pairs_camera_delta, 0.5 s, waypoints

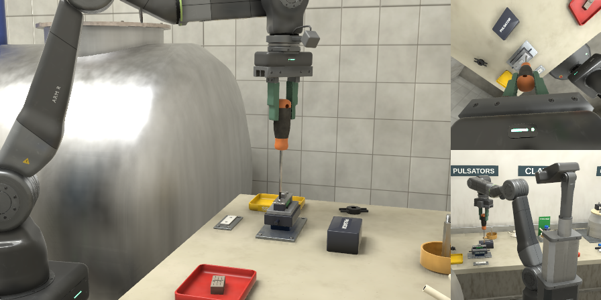R 113 -72 1052, -1 98 19, -85 9 -52, 31. Camera 367, 0 -98 -18

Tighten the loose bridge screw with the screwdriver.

position x=-2 y=+2 z=+1 rotation rx=-0.2 ry=-52.8 rz=-9.9 grip=-15
